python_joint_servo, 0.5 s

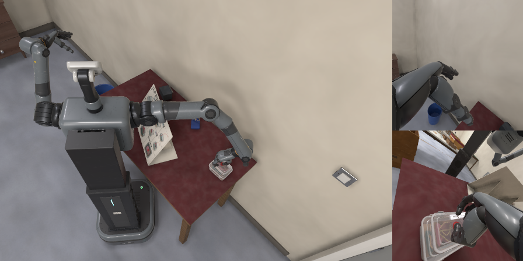R joints 5 102 -119 67 18 80 -20, -9 -627 89, 2 8 -100, 7 99 8, 10, tips 17 28 106, 26 65 109, 6 44 75, -13 40 66. L joints 31 26 13 128 51 -91 57, 572 200 507, 25 -75 -62, -97 -19 -16, 96, tips 17 13 122, 29 -106 123, 6 -107 125, -18 -107 121. Torso joints 748. Base. Camera -715 -270 1476, 56 -14 -81, -10 -99 10
right.servo_j([0.090, 1.775, -2.081, 1.165, 0.309, 1.404, -0.352])
right.gripper.move(0.010)
right.move_thumb(0.017, 0.028, 0.106)
right.move_index(0.026, 0.065, 0.109)
right.move_middle(0.006, 0.044, 0.075)
right.move_ring(-0.013, 0.040, 0.066)
left.servo_j([0.537, 0.461, 0.233, 2.238, 0.890, -1.581, 0.995])
left.gripper.move(0.096)
left.move_thumb(0.017, 0.013, 0.122)
left.move_index(0.029, -0.106, 0.123)
left.move_middle(0.006, -0.107, 0.125)
left.move_ring(-0.018, -0.107, 0.121)
torso.move(0.748)
base.move(0.000, 0.000, 0.000)

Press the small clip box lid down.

right.servo_j([0.096, 1.831, -2.073, 1.207, 0.278, 1.415, -0.346])
right.gripper.move(0.012)
right.move_thumb(0.018, 0.026, 0.108)
right.move_middle(0.006, 0.045, 0.075)
left.servo_j([0.537, 0.462, 0.234, 2.237, 0.891, -1.582, 0.994])
left.move_index(0.029, -0.106, 0.124)
